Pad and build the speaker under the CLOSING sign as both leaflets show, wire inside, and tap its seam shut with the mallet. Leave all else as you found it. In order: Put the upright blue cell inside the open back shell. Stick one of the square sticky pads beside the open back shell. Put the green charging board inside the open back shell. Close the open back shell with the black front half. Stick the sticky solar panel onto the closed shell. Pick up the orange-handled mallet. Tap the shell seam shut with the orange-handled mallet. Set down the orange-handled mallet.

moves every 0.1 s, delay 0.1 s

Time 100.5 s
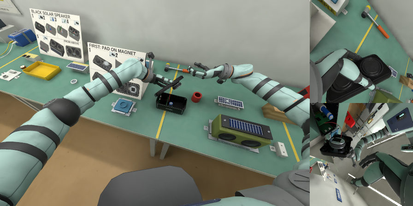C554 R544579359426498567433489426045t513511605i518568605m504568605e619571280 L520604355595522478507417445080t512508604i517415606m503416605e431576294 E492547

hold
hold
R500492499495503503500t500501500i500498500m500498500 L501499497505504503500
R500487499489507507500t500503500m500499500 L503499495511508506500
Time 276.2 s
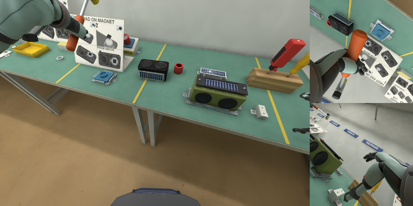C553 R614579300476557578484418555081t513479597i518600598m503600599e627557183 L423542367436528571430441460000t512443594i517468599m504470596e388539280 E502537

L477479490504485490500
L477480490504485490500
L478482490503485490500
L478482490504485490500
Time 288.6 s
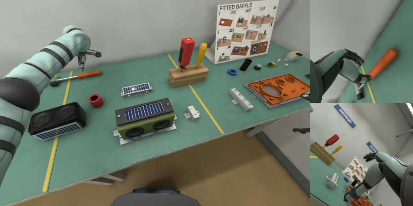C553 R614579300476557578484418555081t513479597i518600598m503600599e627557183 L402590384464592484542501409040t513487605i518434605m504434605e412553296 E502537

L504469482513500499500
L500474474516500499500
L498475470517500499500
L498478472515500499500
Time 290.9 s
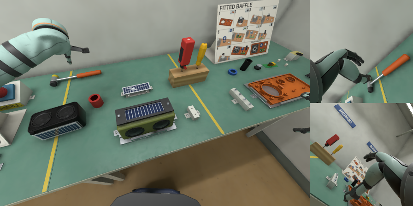C553 R614579300476557578484418555081t513479597i518600598m503600599e627557183 L404570368465592519543533416040t513487605i518434605m504434605e386548278 E502537

done
